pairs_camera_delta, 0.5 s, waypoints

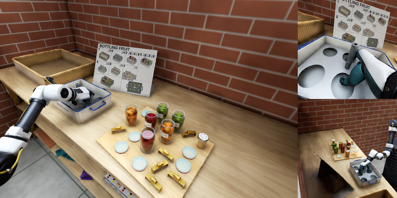R -387 4 837, -27 50 82, 62 -56 55, 60, tips 15 8 124, 23 83 125, 7 83 125, -10 40 66, -21 39 59. Base. Camera 525, 4 -83 -56

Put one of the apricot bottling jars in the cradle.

position x=+7 y=-80 z=-55 rotation rx=+0.1 ry=+0.1 rz=-0.1 grip=-2 thumb thumb_x=+0 thumb_y=+2 thumb_z=+0 index index_x=+0 index_y=+0 index_z=+0 middle middle_x=+0 middle_y=+0 middle_z=+0 ring ring_x=+0 ring_y=+0 ring_z=+0 little little_x=+0 little_y=+0 little_z=+0 | base forward=+0 left=+0 turn_left=+0.0
